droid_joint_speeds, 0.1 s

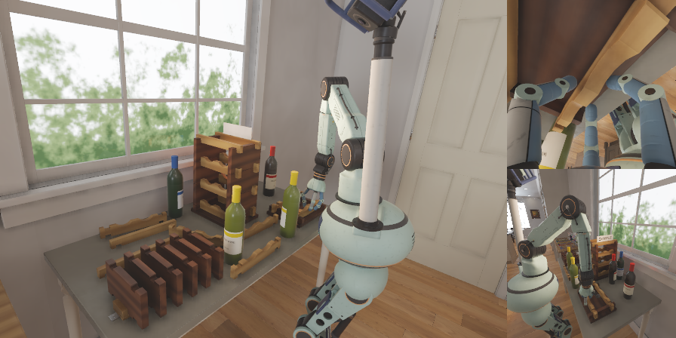R joints 58 46 127 58 20 79, 196 -268 61, 11 20 -97, -96 26 -5, 45, tips 0 -30 147, 27 16 147, -27 15 147. Torso joints 303. Base. Camera -82 1073 663, 40 -87 -30, -90 -43 7

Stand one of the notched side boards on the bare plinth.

[-0.11, -0.63, 0.05, -1.58, 0.42, 0.75, 0.66, 0.000, 0.000, 0.000, 0.000, 0.000, 0.000, 0.000, 0.000, 0.000, 0.000, 0.000, 0.000, 0.00]
